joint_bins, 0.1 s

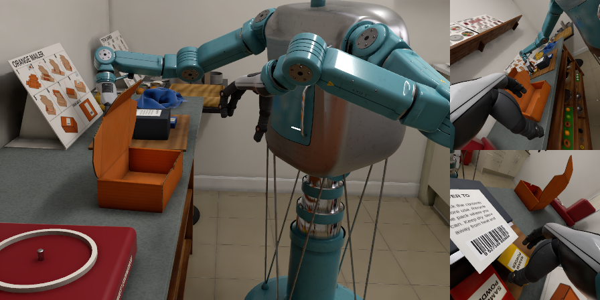R joints 56 41 -17 51 77 -96 -87, 540 -416 850, 0 0 -100, 23 97 0, 68, tips 15 6 125, 21 88 126, 4 88 125. L joints 43 72 -21 115 119 -68 -43, 423 251 1035, 8 -30 -95, -25 92 -31, 80, tips 15 0 124, 21 -95 125, 4 -94 125. Torso joints 272. Base. Camera 883 1099 1317, -42 -84 -33, -90 43 4

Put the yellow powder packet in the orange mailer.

128 127 127 123 127 130 124 180 128 128 128 128 128 128 128 128 128 128 128 128 128 128 128 128 211 128 128 128 128 128 128 128 128 128 128 128 128 128
